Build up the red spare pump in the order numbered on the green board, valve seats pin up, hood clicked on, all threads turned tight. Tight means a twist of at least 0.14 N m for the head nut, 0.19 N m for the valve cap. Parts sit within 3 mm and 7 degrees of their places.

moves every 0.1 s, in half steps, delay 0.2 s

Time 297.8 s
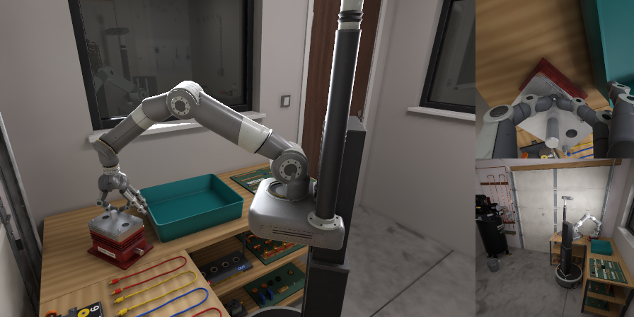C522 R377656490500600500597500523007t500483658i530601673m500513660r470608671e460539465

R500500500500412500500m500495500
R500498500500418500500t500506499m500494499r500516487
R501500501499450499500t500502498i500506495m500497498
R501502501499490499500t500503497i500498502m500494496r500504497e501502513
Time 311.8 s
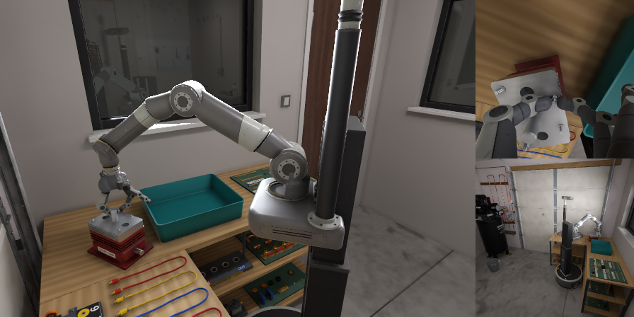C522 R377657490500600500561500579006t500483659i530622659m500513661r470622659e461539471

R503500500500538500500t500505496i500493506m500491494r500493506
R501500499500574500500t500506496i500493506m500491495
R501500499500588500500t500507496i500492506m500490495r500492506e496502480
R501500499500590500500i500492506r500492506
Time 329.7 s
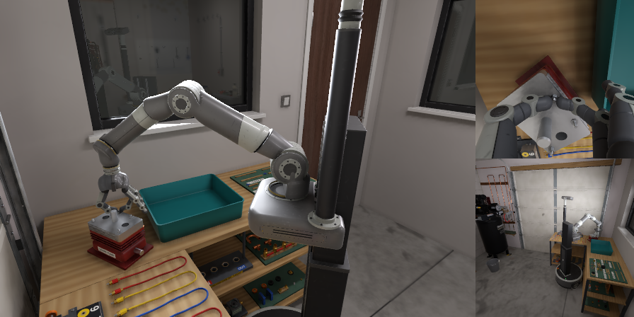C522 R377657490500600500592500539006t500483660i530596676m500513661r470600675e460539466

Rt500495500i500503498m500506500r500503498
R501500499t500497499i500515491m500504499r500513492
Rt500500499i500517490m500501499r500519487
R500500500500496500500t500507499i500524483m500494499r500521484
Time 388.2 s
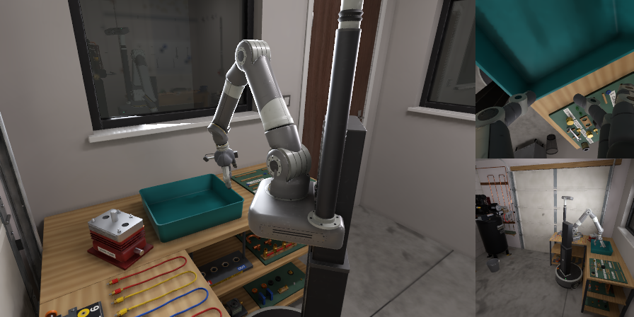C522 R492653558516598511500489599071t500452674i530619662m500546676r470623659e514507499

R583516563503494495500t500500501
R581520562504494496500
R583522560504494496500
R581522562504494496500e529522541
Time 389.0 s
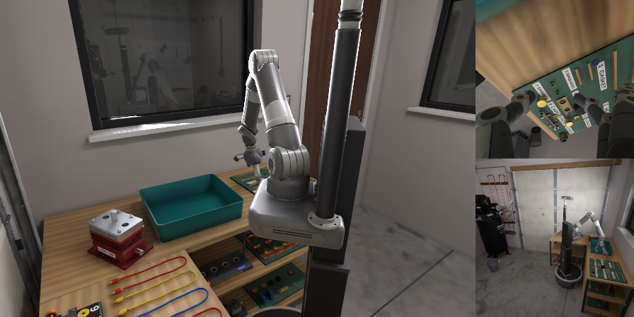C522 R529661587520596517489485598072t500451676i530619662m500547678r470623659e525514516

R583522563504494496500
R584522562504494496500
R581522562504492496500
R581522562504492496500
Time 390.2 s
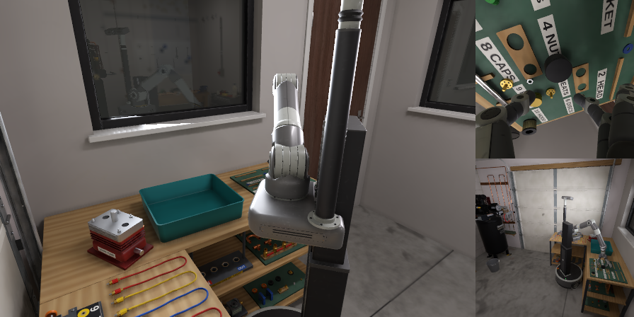C522 R576674623524594526475480595072t500451676i530619662m500547678r470623659e550536538

hold
hold
hold
R499498499
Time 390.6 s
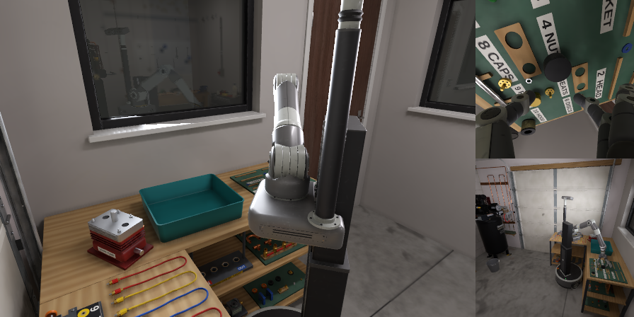C522 R576674623524593527475479594072t500451676i530619662m500547678r470623659e551536538

hold
hold
R500516500e504512507
R499532501e501522513
R500534500e496522514
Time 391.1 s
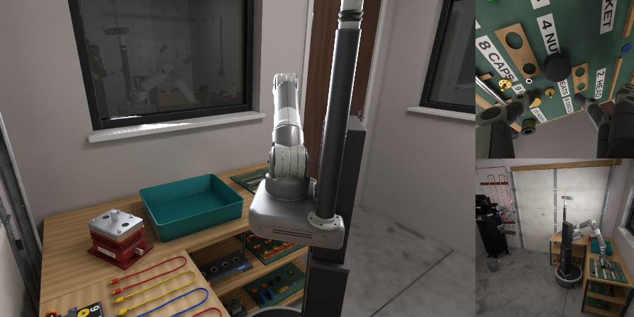C522 R575674623524593527475479594072t500451676i530619662m500547678r470623659e550536538

R500524500e495514510
R499516499e498510507
R501510501e501508504
R502506511e502512506
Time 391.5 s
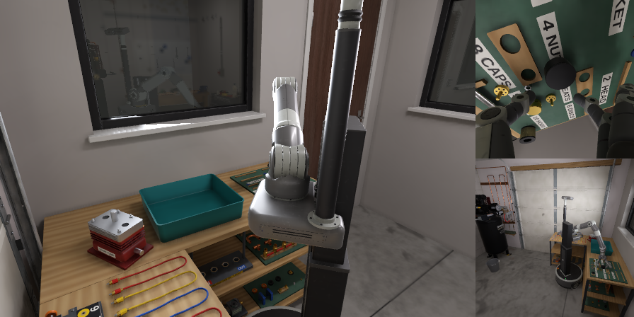C522 R575680623524593527475479594072t500451676i530619662m500547678r470623659e550541541

R504502523e507516507
R504502529e508518509
R504500531e508518509
R501500531e508520509
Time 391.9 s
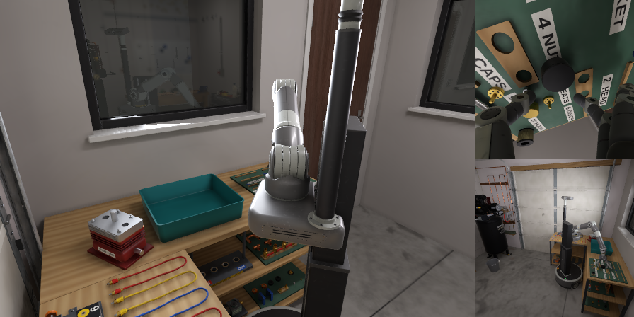C522 R576682625524593527475479594072t500451676i530619662m500547678r470623659e551543542

R502500530e508520509
R504500531e508520509
R504500531e506522510
R504500531e508522509
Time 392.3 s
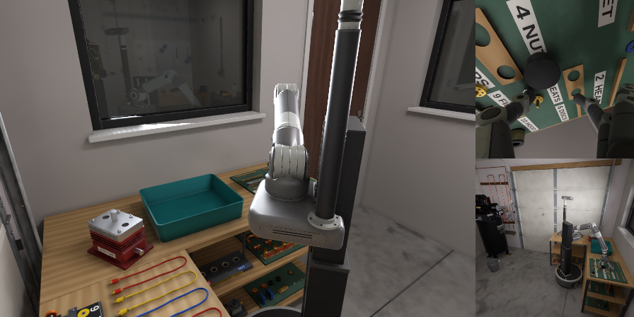C522 R576682632524593527475480595072t500451676i530619662m500547678r470623659e553548544

R505500530e509524510
R510500529e509522508
R513500526e509522508
R518500524e514522506
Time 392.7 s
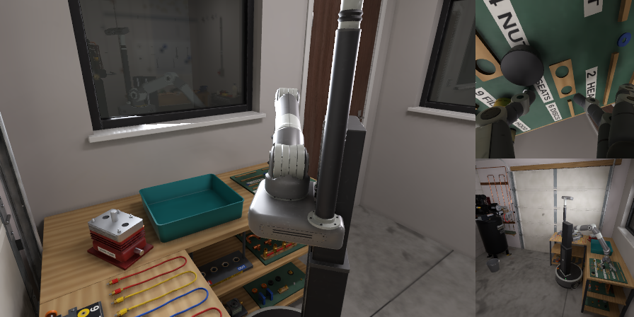C522 R577682639524593527475480595072t500451676i530619662m500547678r470623659e555553546

R524500521e515520505
R527500519e517518504
R526500517e517518504
R526502514e517518501
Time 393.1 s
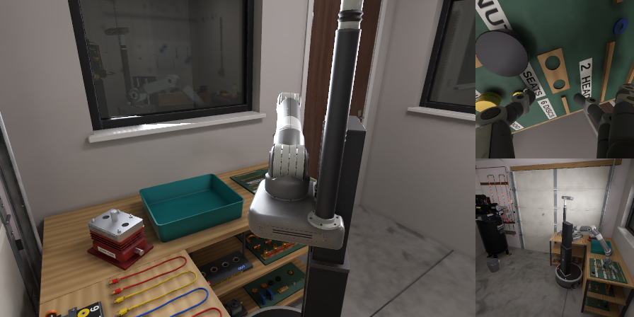C522 R581682645524593527475480595072t500451676i530619662m500547678r470623659e557558548

R528502513e517518501
R526500514e515518502
R523498511e513512502
R514482506e507494496
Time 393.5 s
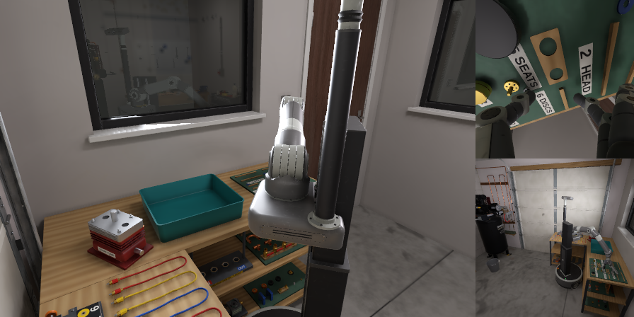C522 R587682648524593527475479595072t500451676i530619662m500547678r470623659e561562548

R504466502e503480495
R497472500e500482494
hold
hold
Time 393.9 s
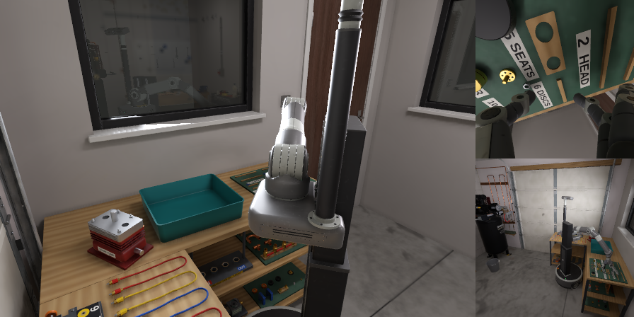C522 R590678650524593527475479594072t500451676i530619662m500547678r470623659e563561548

hold
R502494493496524504500t500504494m500496494r500502498
R502490487492546509500t500509489m500488482
R501490489492552509500t500512483m500489483
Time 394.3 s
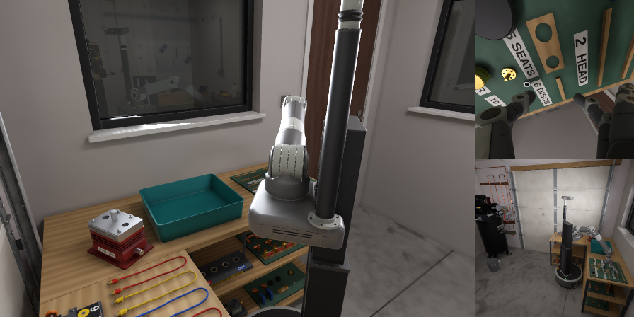C522 R590677650524593527475479594072t500451676i530619662m500547678r470623659e563561548

R504490486494554511500t500511487m500490489
R504490486495554512500t500508491m500490496
R504492486495552512500m500490499
R504492486495550512500t500502499m500489500
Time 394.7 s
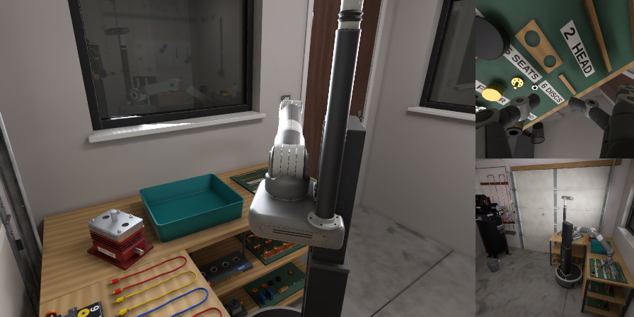C522 R591675647524596513514484598047t500463662i530619662m500533661r470622660e560566550

R504492486496552514500t500502501m500495500
R507496483499552514500t500505502m500495500
R505500485501550513500t500507501
R504506483502550514500m500498500
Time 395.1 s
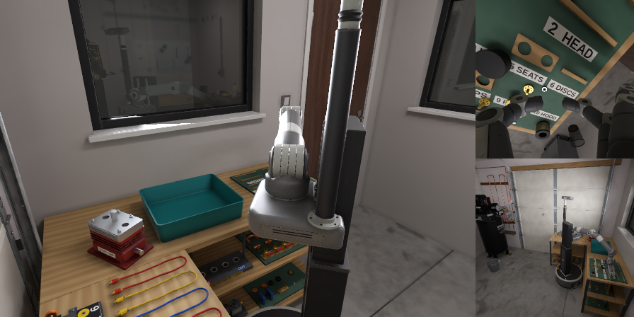C522 R591673643517599501553490584030t500468657i530619662m500522660r470621660e561573551

R504512483503550513500t500504500
R507514483505550512500t500504500
R505514485505548512500t500501499m500497499
R502508490504530507500t500505497i500503497m500490495r500500499
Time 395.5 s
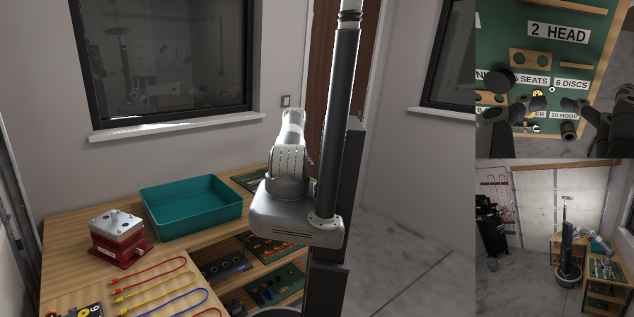C522 R592674640506600498582496556022t500475658i530619662m500520660r470621660e565574550

Rt500502499i500506495m500497499r500503497
Rt500501500i500505496m500503501r500505496
Rr500503497
R501502499500500500500t500500501i500503497r500505496
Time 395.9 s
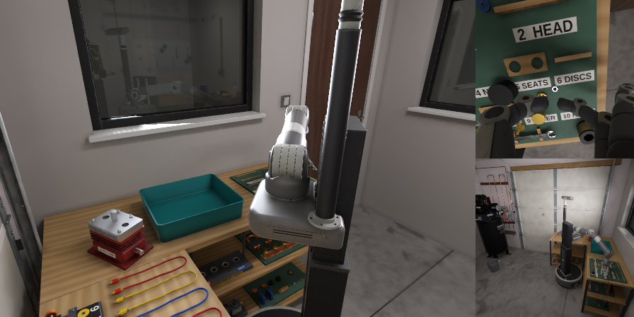C522 R593676638500600500593500536012t500478657i530620661m500514658r470619662e567571549

R501504499500514500500
R501506499500526500500r500502498e507504499
R501508499500530500500
R503514497500532500500
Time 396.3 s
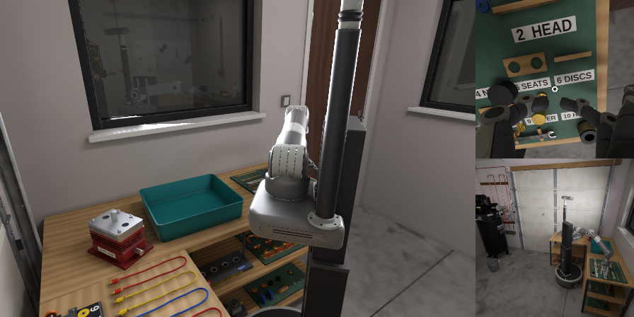C522 R593677638500600500595500531017t500478658i530624658m500519660r470624657e567571549

R501528499500526500500
R500542497500520500500
R501548499
R501542501
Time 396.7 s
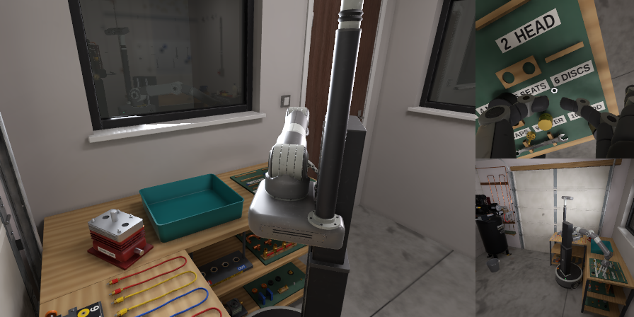C522 R593682637500600500600500507018t500478658i530624657m500519660r470624657e568576550

R500532500
R500520500
R500510500
hold
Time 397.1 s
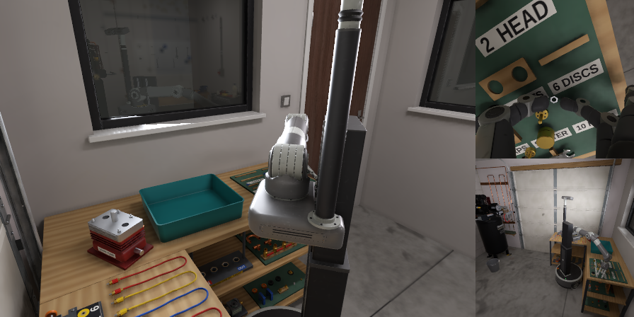C522 R593690637500600500600500505018t500478658i530624657m500519660r470624657e568581550

hold
Rt500504500m500496500
Rt500505500
Rm500496500
Rt500504501m500496501
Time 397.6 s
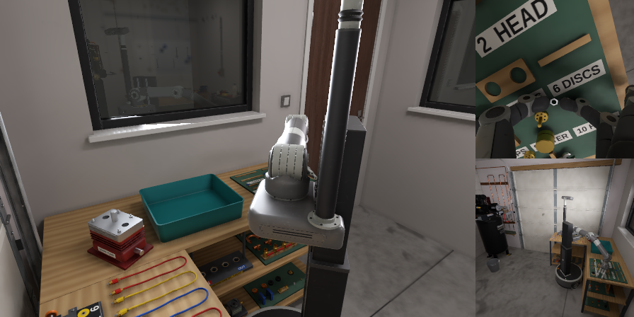C522 R593691637500600500600500505014t500480657i530624657m500518660r470624657e568582550

R500502497m500496501
Rt500498500m500499500
Rt500500499i500497503m500498498r500497503
Rt500501498i500493506m500497497r500493506
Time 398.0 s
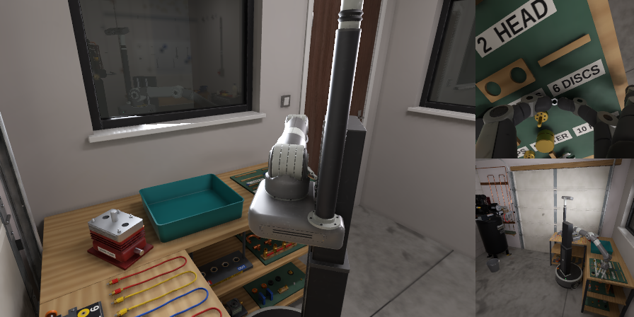C522 R593691637500600500600500505008t500483658i530624657m500514660r470624657e568582550

Rt500503499m500496498r500493506
Ri500492506r500492506
Ri500492506r500492506
Ri500492506r500492506
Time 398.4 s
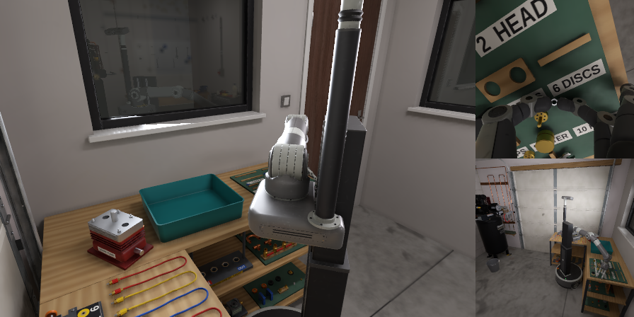C522 R593691637500600500600500505007t500483657i530618662m500514659r470620661e568582550

Ri500492505r500492506
Ri500493504m500496499
R497498500i500494504r500492506
R496492498i500492505r500492505
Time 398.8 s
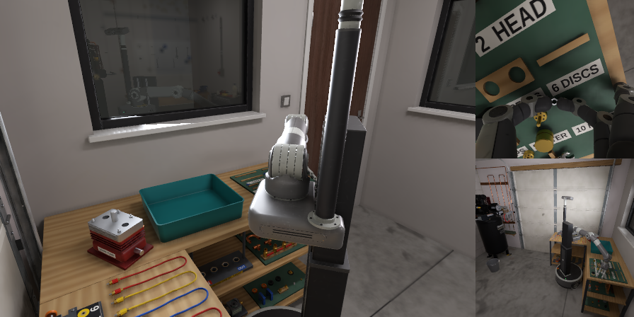C522 R594691637501600500600499505006t500483657i530611668m500513659r470616664e568581551

R496486498t500503499r500492505
R493478498i500495503r500492505
R481464488500492503500i500496502r500492505
R465452475501480501500i500497501m500496498r500493504
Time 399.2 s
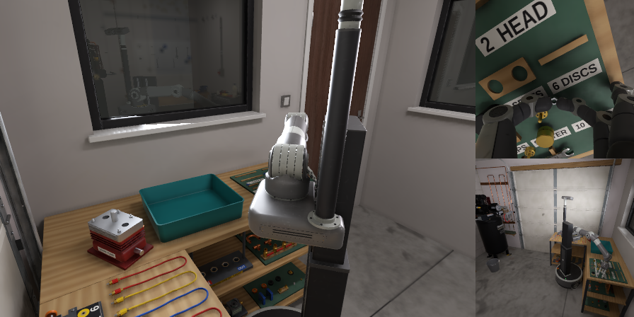C522 R593688637501600500600499505006t500484657i530605671m500513659r470608669e568580550

R443452460500466500500
R425460449500456500500i500498501r500497501
R414464442499450501500
R408464435497446500500
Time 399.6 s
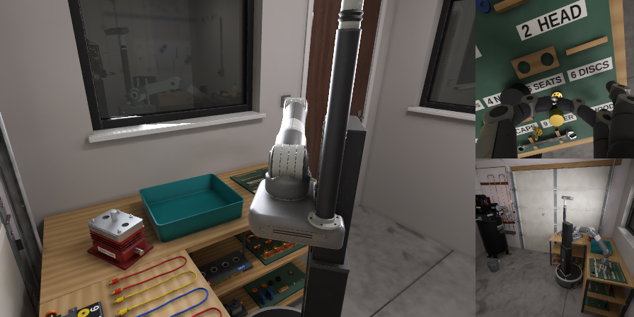C522 R581678629500600501596499529006t500484658i530601673m500513660r470601674e563556546

R402466432497444500500
R399470432499442501500e477430465
R402474432499442501500e479438465
R403476433497444500500e475446466
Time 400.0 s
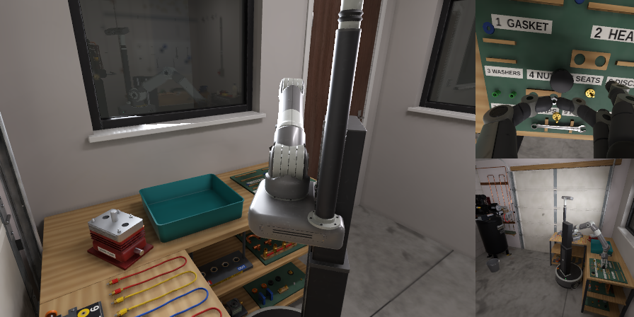C522 R562671616500600501578499563006t500484658i530601674m500513660r470600674e557541540

R401476433497444500500
R401476433497444500500
R403474433499444501500
R403474433499442501500
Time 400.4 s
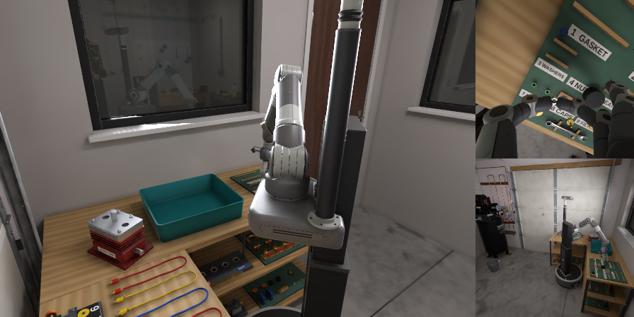C522 R540666601500600501543499590006t500484658i530600674m500513660r470600674e552528532

R402474432497442500500
R401476433497444500500
R401476433499444501500e478476472
R402476432499444501500e479478473
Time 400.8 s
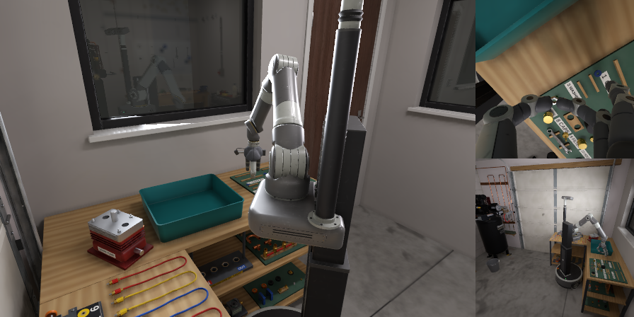C522 R516659583500600500494500600006t500484658i530600674m500513660r470600674e543517522

R403476433500444500500e473480476
R402478435500444500500e471484480
R401482433497444500500
R402482435497442500500
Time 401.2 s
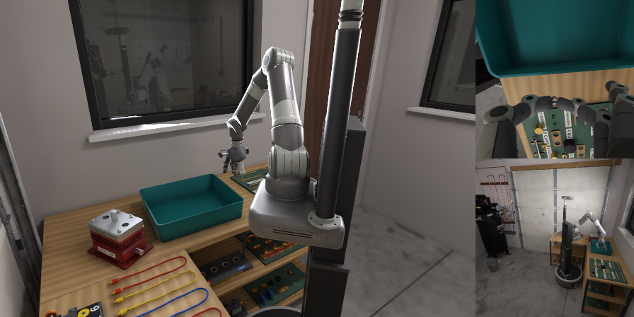C522 R496654570500600501456499590006t500484658i530600674m500513660r470600674e538513517

R402482435499442501500
R402482432499444501500
R402482432500444500500
R401482433500444500500
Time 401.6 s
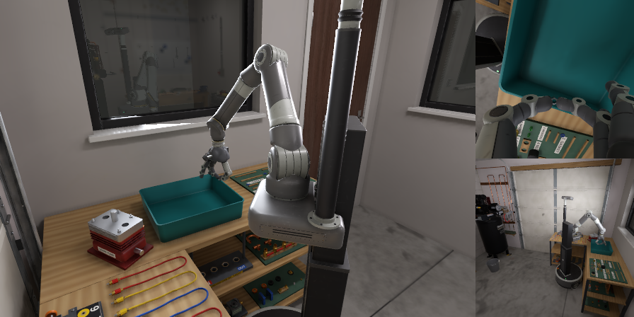C522 R474650555500600500421500561006t500484658i530600674m500513660r470600674e531511514

R401482433499444501500e467510502
R403482433499444501500e466514506
R403482436500442500500e459516505
R401482433500442500500
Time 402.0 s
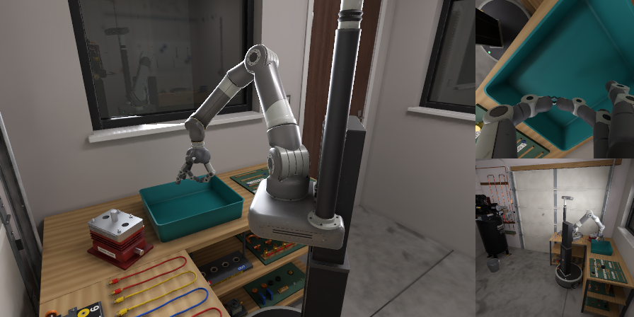C522 R450646538500600500401500516006t500484658i530600674m500513660r470600674e521513512

R401482433499444501500
R403482433499444501500
R403482433500444500500
R401482433500444500500
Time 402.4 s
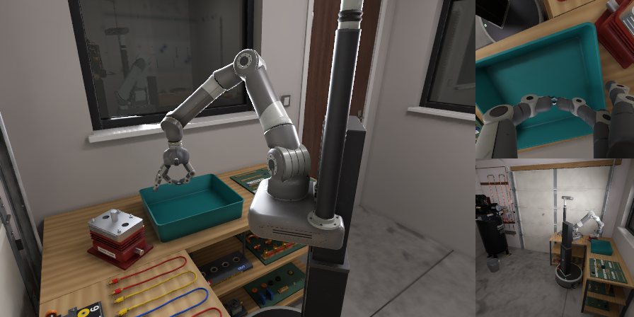C522 R430642524500600500403500477006t500484658i530600674m500513660r470600674e512516513

R401482433500444503500
R403482433500442503500
R403482433500442500500e431542489
R401486433500444500500
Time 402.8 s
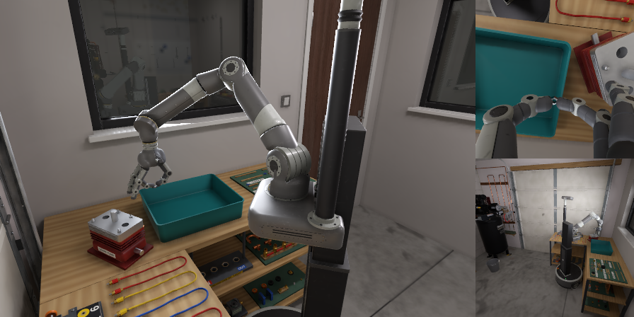C522 R408638509500600500422500437006t500484658i530600674m500513660r470600674e498523511

R401498433500444503500
R402512432500442503500
R403524433501442501500
R403536436501444501500
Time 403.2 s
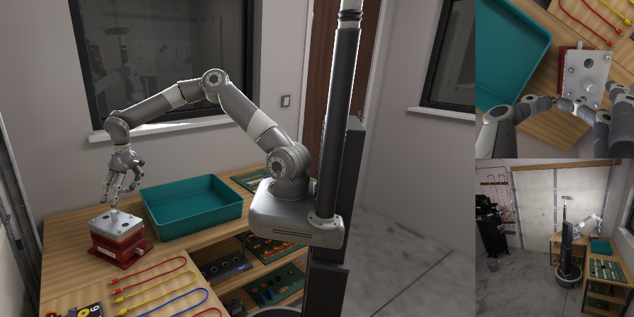C522 R386636494501600500458500409006t500484658i530600674m500513660r470600674e481533507

R411538442500450503500
R425532449500456503500
R441524461500466503500
R456518472501476501500
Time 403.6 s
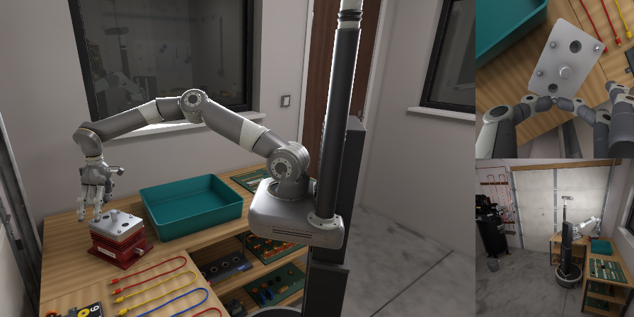C522 R366644480501600500497500400006t500484658i530600674m500513660r470600674e462550495

R473512484501484501500
hold
hold
R501498501
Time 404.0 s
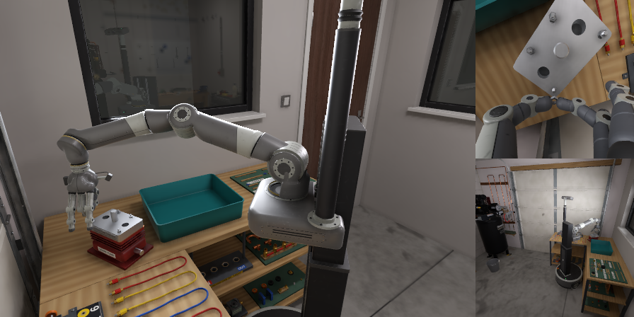C522 R358647474501600500515500401006t500484658i530600674m500513660r470600674e454561485

hold
R500510500
R501524501
R504530502
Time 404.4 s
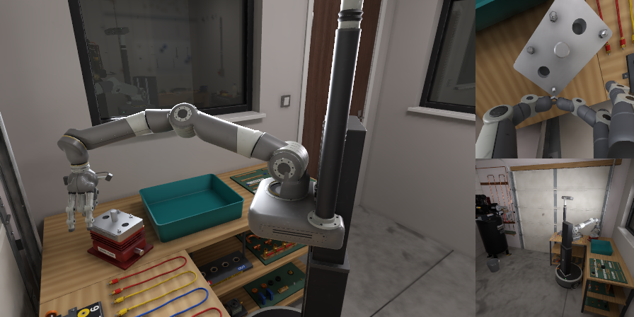C522 R358647474500600500514500401006t500484658i530600674m500513660r470600674e454561485

R503526500
R501516499e501512510
R500512500e501512507
R500508503
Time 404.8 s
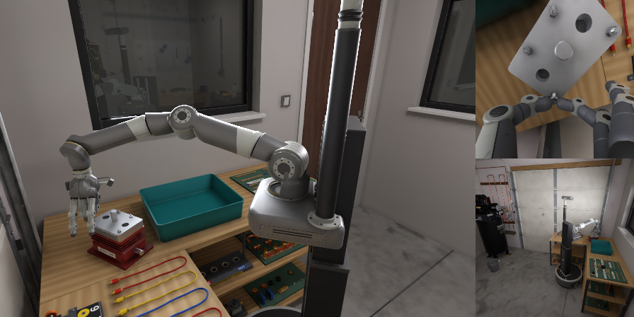C522 R358653474500600500514500401006t500484658i530600674m500513660r470600674e454563486

hold
hold
hold
hold
R500504500t500505497m500493497
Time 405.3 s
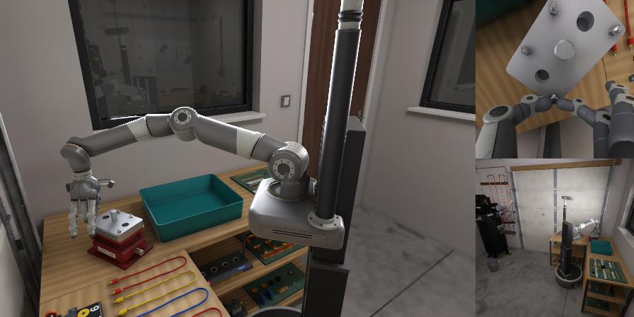C522 R358655474500600500514500401006t500484658i530600674m500513660r470600674e454564487

R500508500t500506497i500498501m500492496r500498501
Ri500496502m500491496r500497502
R500502500t500505498i500497501m500493497
Rt500501499i500501500m500497499r500501500
Rt500499500i500503499m500501500r500502499
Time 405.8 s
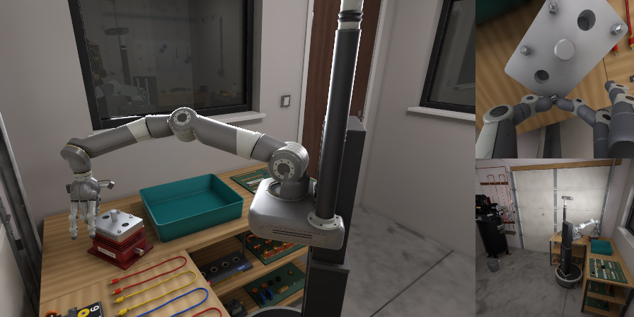C522 R358656474501600500514500401005t500484658i530599674m500513660r470598674e454565487

Rt500497500m500502500
Rt500496500m500503500r500501499
Rt500497500i500502499m500503500r500502498
Rt500499500i500512492r500513492
Ri500515490r500519488
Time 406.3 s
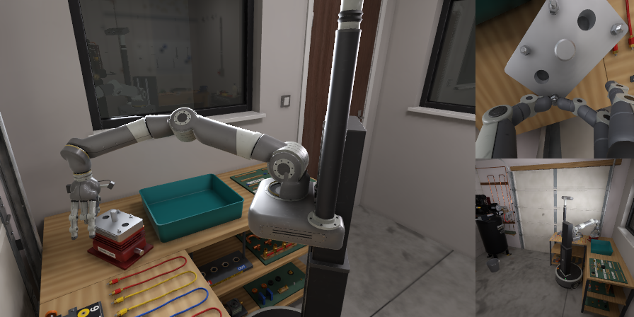C522 R358656475500600500514500401009t500482658i530601674m500515660r470599674e454565487

Ri500516489m500501500r500518489
R499500499i500513491r500513491
Rt500505500i500510492m500496500r500508493
Rm500495500r500504496
